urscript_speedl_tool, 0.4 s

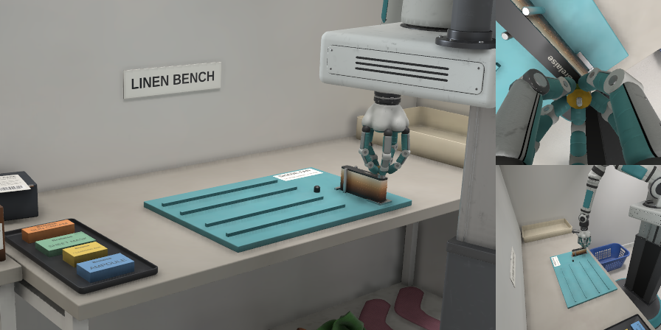R 320 499 1809, 0 100 -1, 58 0 -82, 21, tips 0 -18 146, 17 -10 146, 14 13 146, -11 14 146, -17 -2 146. Camera 596, 1 27 96, 100 -3 0

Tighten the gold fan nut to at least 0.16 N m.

speedl(in_tool([0.000, 0.000, 0.000, 0.00, 0.00, 0.02]), a=5)
rq_move(226)
set_thumb([0.000, -0.026, 0.012])
set_index([0.033, -0.035, 0.022])
set_middle([0.040, 0.022, 0.022])
set_ring([-0.019, 0.040, 0.022])
set_little([-0.048, 0.007, 0.022])
